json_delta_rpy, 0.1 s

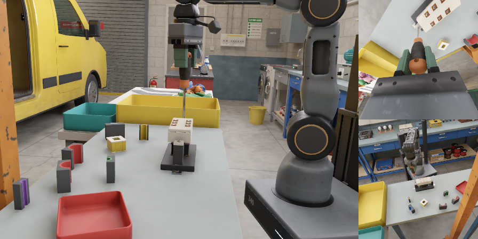R 364 -161 255, -1 1 -100, 70 72 0, 31. Base. Camera 535 723 298, -17 -96 -22, -98 17 4

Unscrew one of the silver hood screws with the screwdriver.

{"arm": {"rotation": {"roll": 0.1, "pitch": 0.0, "yaw": -10.5}, "grip": 0.00}}
